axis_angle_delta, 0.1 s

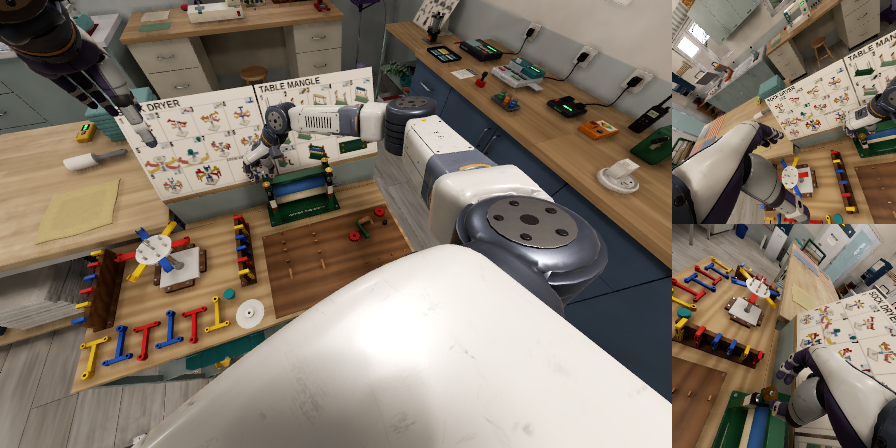R 665 -187 244, 0 -1 -100, 58 82 -1, 29, tips 15 25 124, 24 69 126, 6 69 126, -10 40 66, -22 39 59. L 563 -5 568, 0 0 -100, -100 0 0, 96, tips 15 12 123, 21 -106 124, 4 -106 125, -13 -107 122, -28 -104 102. Base. Head -39 57. Camera 104 -43 782, 42 -34 -84, -63 -78 0

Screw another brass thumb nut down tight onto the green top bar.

right position: -0.1 0.0 0.2; rotation: 0.79 -0.39 -0.48 0.2; thumb: 0.0 -0.1 0.0; index: 0.0 0.0 0.0; middle: 0.0 0.0 0.0; ring: 0.0 0.0 0.0; little: 0.0 0.0 0.0
left position: 0.0 0.0 0.0
base: 0.0 0.0 0.0
head: -0.1 -0.1
